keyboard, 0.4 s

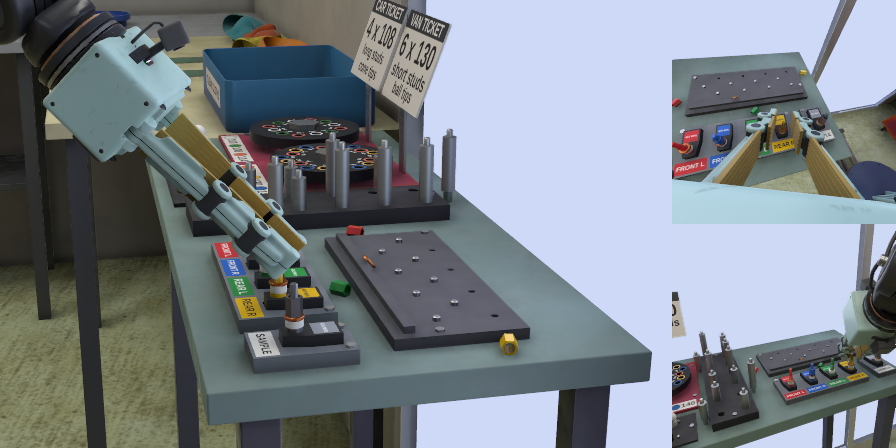R -59 331 1013, 70 71 -9, -13 0 -99, 29. Camera 1208, 0 29 96, 100 0 0

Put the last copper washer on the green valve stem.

> d9 r24 w10 q2 j2
